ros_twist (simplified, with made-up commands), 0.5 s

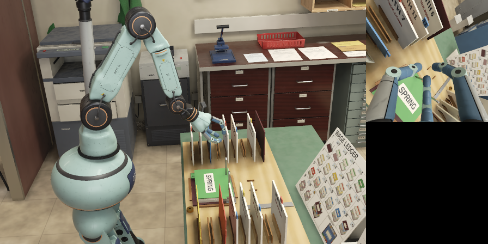R 475 94 199, 69 14 -71, 48 -83 30, 25, tips 0 -20 146, 17 10 147, -18 10 147. Base. Camera 309 -1528 1058, 1 90 -44, 100 -4 -5

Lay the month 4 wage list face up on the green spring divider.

twist: {linear: {x: -0.055, y: 0.146, z: 0.065}, angular: {x: 0.17, y: 0.67, z: -0.01}}
gripper: {position: 0.025}
thumb: {thumb_x: 0.000, thumb_y: 0.000, thumb_z: 0.000}
index: {index_x: 0.000, index_y: 0.000, index_z: 0.000}
middle: {middle_x: 0.000, middle_y: 0.000, middle_z: 0.000}
cmd_vel: {linear: {x: 0.000, y: 0.000}, angular: {z: 0.000}}
